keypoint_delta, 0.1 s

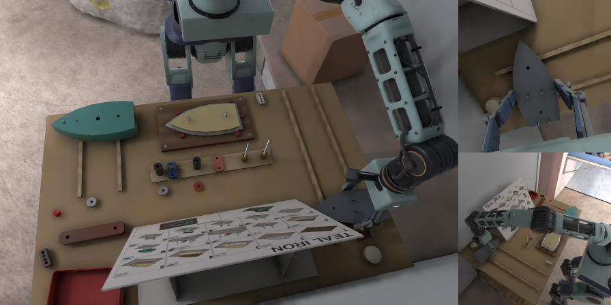R 372 699 220, 0 100 0, -12 0 99, 89. Base. Camera 747, 7 89 46, 100 -7 0

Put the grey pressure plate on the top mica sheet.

R486463540501500509501500493 B500500500
